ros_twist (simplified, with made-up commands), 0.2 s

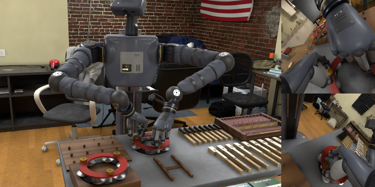R 453 3 47, 0 0 -100, -58 82 0, 28, tips 15 25 125, 24 68 126, 6 69 125, -10 40 66, -21 39 60. L 530 96 47, 0 0 -100, -82 57 0, 30, tips 15 -24 124, 24 -70 125, 6 -69 125, -10 -40 66, -22 -39 59. Base. Camera 1655 -99 584, -96 9 -27, 9 100 3

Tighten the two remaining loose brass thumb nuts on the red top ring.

right_twist: {linear: {x: 0.000, y: 0.000, z: 0.000}, angular: {x: 0.00, y: 0.00, z: 0.00}}
right_gripper: {position: 0.026}
right_thumb: {thumb_x: 0.000, thumb_y: 0.012, thumb_z: 0.000}
right_index: {index_x: 0.000, index_y: -0.012, index_z: 0.002}
right_middle: {middle_x: 0.000, middle_y: -0.010, middle_z: 0.000}
right_ring: {ring_x: 0.000, ring_y: 0.000, ring_z: 0.000}
right_little: {little_x: 0.000, little_y: 0.000, little_z: 0.000}
left_twist: {linear: {x: 0.000, y: 0.000, z: 0.000}, angular: {x: 0.00, y: 0.00, z: 0.00}}
left_gripper: {position: 0.029}
left_thumb: {thumb_x: -0.003, thumb_y: -0.008, thumb_z: 0.000}
left_index: {index_x: 0.000, index_y: 0.008, index_z: 0.000}
left_middle: {middle_x: 0.000, middle_y: 0.005, middle_z: 0.000}
left_ring: {ring_x: 0.000, ring_y: 0.000, ring_z: 0.000}
left_little: {little_x: 0.000, little_y: 0.000, little_z: 0.000}
cmd_vel: {linear: {x: 0.000, y: 0.000}, angular: {z: 0.00}}
